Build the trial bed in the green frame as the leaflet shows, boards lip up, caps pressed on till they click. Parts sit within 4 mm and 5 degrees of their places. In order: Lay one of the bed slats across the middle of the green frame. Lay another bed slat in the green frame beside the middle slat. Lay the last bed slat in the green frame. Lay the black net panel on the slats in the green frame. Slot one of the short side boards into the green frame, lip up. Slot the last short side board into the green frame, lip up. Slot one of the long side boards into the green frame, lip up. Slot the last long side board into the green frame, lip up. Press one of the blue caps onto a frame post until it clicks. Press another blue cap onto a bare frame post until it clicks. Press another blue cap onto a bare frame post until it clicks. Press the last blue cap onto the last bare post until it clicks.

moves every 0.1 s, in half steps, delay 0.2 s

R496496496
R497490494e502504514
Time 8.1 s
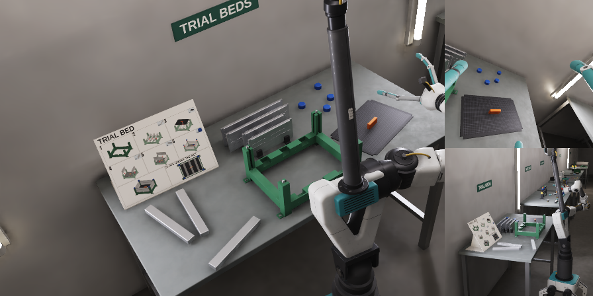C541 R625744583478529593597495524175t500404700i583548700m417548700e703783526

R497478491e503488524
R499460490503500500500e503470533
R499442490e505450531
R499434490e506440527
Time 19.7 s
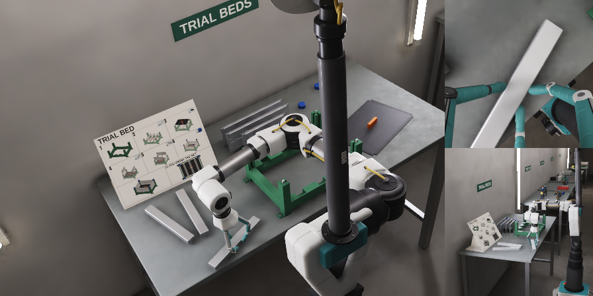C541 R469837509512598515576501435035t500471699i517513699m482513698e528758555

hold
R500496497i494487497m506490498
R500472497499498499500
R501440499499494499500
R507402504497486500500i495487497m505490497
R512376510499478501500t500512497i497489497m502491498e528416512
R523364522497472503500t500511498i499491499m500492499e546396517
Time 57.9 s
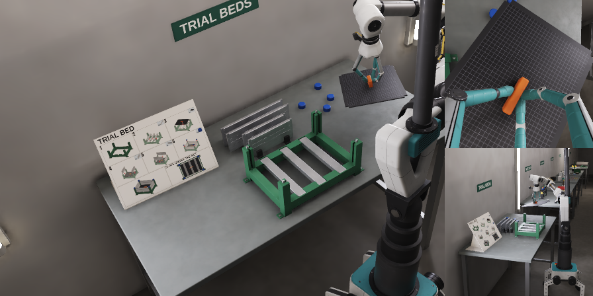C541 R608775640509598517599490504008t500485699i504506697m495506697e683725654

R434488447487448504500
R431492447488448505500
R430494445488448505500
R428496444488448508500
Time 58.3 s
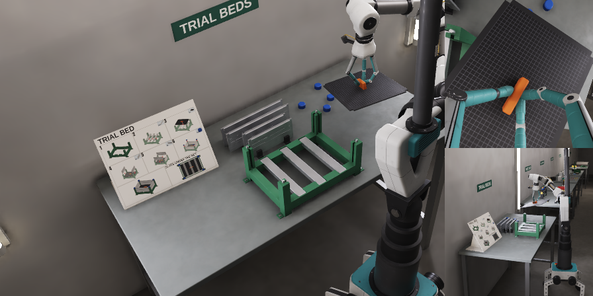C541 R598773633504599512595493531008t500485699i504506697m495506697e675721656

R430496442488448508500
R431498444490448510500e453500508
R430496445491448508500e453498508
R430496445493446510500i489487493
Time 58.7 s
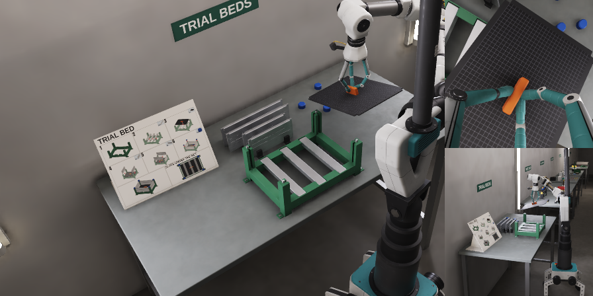C541 R587772624497600506583499556008t500485699i504506697m495506697e665720657

R428496444493446510500
R428498444494446511500
R431498444494448511500
R430498445494448514500i487489493
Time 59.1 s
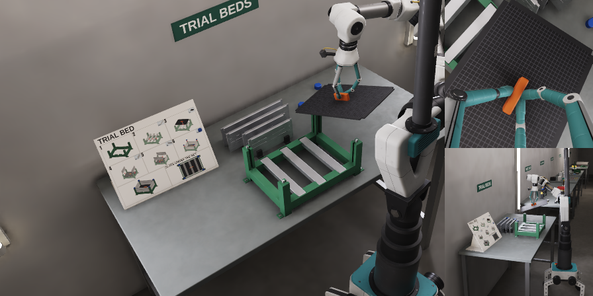C541 R576772616492600501564505577008t500484699i505506697m495506697e656720658

R431498444497448514500e447512505
R430498445498448515500e448510502
R430498445498448515500
R430496445498448515500
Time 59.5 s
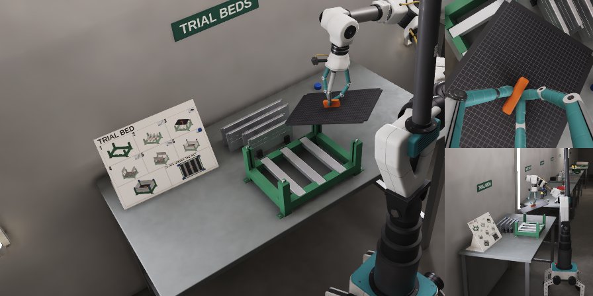C541 R564772608485599496540510591008t500484699i505506697m495506697e646721659

R431498444498448515500e442528505
R431500444499448517500
R433502445501448518500
R434508447502450520500
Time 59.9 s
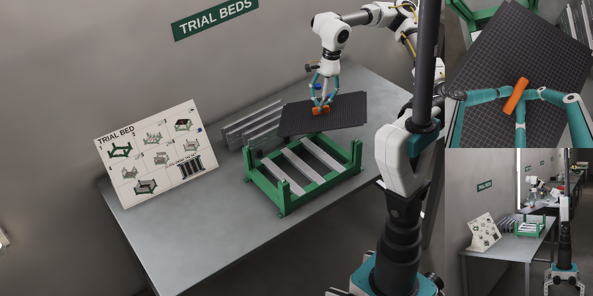C541 R553772600479597490512513598008t500484699i505506697m495506697e636723659

R437516450502450520500
R441526454502450520500
R446538457503450521500
R452554460503450521500
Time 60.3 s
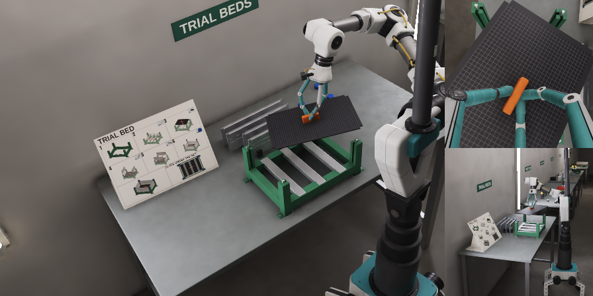C541 R543775592473595485485512598008t500484699i504506697m495506697e627728659

R460568466506452521500
R470580473505456520500e497566514
R481580482505464517500
R490560490504474513500
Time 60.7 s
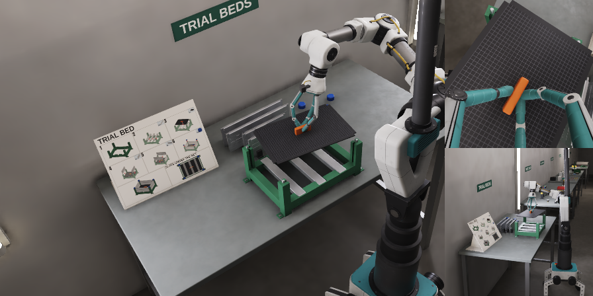C541 R535786586467592479457505590008t500484699i504506697m495506697e623736660

R496534493
hold
hold
hold
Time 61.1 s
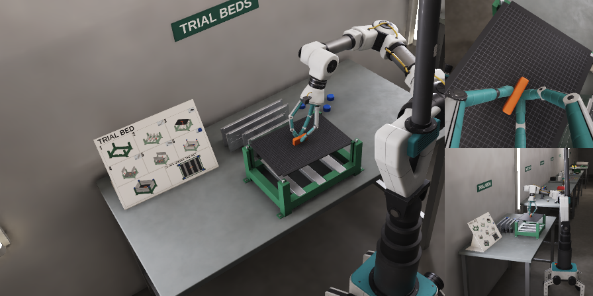C541 R534792586465591477449502586008t500484699i504506697m495506697e623742661

hold
R499500499500498497500
R497504497499496496500
R497506497497494494500
R496508496497494494500
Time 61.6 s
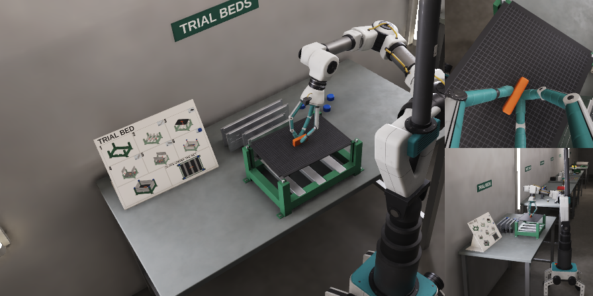C541 R534792586465591477448502586008t500484699i504506697m495506697e623742661

R497508497
R497510497
R499514496499498499500
R500520497
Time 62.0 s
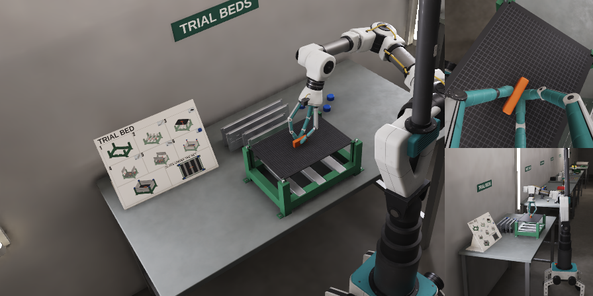C541 R534794586469592475446505584008t500484699i504506697m495506697e622744661

R500524497
R500532497
R500550497501500499500
R500570497i488488494
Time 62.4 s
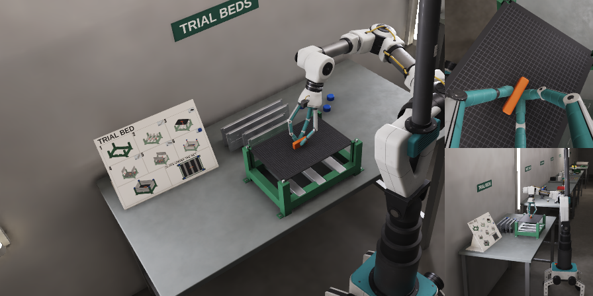C541 R534796585469591473445506584008t500485699i504506697m496506697e622746661

R499586499i487489494
R499608499
R499628501
R493502501500500500500e507502502
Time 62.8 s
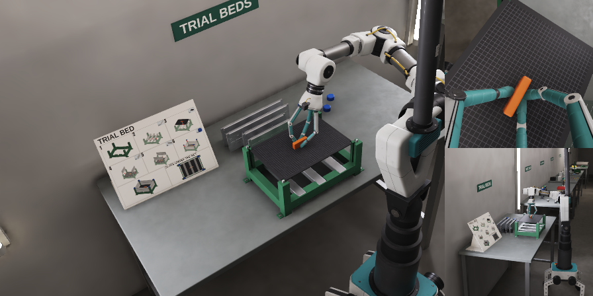C541 R534798585467590472446506584008t500486696i505508697m497508695e623749662

hold
hold
R492500500503500497500
hold
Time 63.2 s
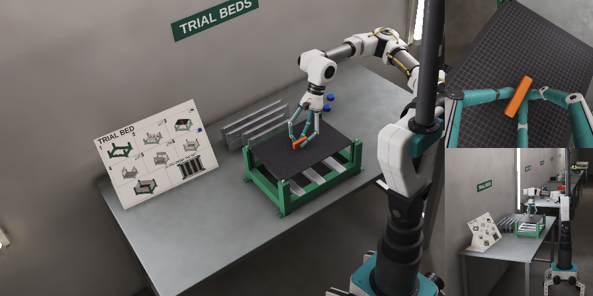C541 R534799585466589471446507584009t500487695i506509696m499508694e623750662

hold
R496502496
R500500494503500503500m510489495
Ri488489493
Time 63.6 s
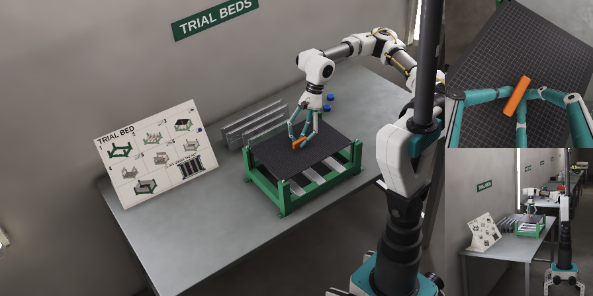C541 R533798585468590471446508584008t500485698i505506697m497506696e623749661

R500498497
R507488502i487488493
R514476509
R514476512
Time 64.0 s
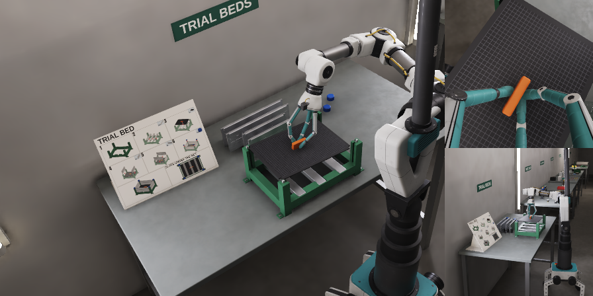C541 R533798585467590472446506584008t500485699i505507697m497507696e623749662

Rm511489494
hold
Ri487488493
hold
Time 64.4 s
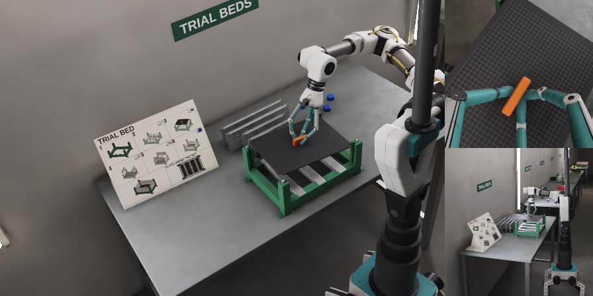C541 R534795587466590472446506584008t500485699i505507697m497507696e626748662

hold
R500496497
R497496494
R495490494502500496500
R493486493503500494500
R493482493505500490500
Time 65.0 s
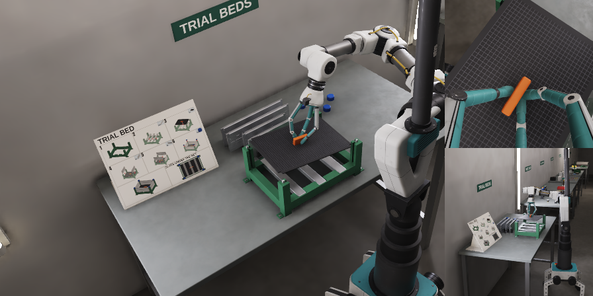C541 R534795587466590472446506584008t500485699i505507697m496507696e625747662

R495482494506500489500
R499484496506500489500
R501488499506500492500
R501492499
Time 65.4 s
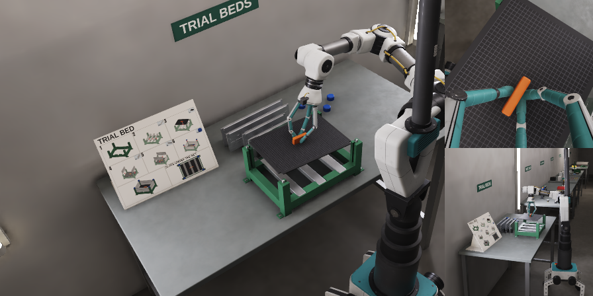C541 R534793587471592474446507584008t500485699i505507697m497507696e621744660

hold
hold
hold
R500506497499498499500
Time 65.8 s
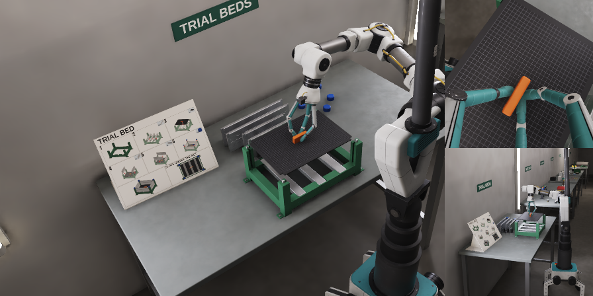C541 R534792587473593476447507584008t500485699i505507697m497507696e620743660

R501514499497496497500
R503520500496496496500e511516506
R503522500494496497500
R503518500
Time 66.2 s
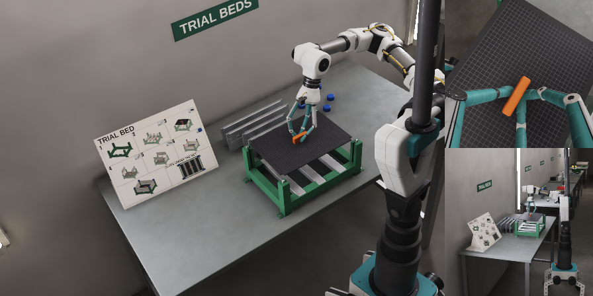C541 R534794587475593474445508583008t500485699i505507697m497507696e620744660

R503516497
R500518497
R500522497
R500526497
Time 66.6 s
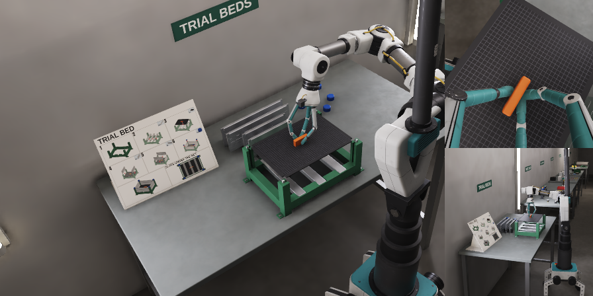C541 R535797587476593472445510583008t500485699i505507697m497507696e621746661

R500532497
R500542497
R500556497
R500570497
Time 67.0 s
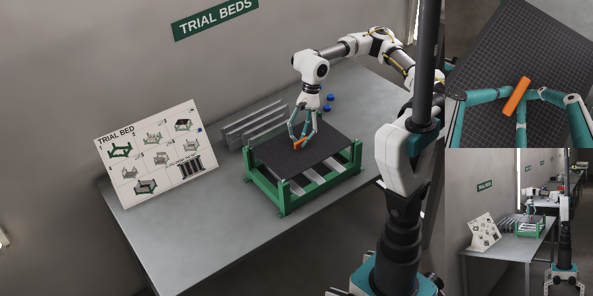C541 R535801587476593472445510583008t500485699i505507697m497507696e621749661

R500580497
R500582497
R500576497
R500562497
